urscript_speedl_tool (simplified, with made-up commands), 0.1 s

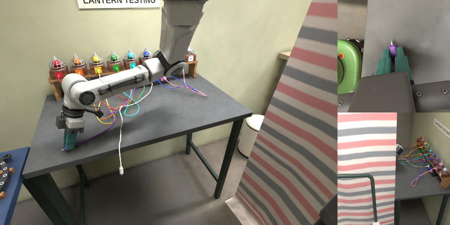R -361 466 469, -28 93 -25, -67 0 75, 11. Base. Camera 1309, 1 56 83, 100 -1 0

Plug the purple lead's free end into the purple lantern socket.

speedl(in_tool([0.026, 0.006, -0.176, -0.10, 0.01, 0.24]), a=5)
rq_move(255)
set_base([0.000, 0.000, 0.00])
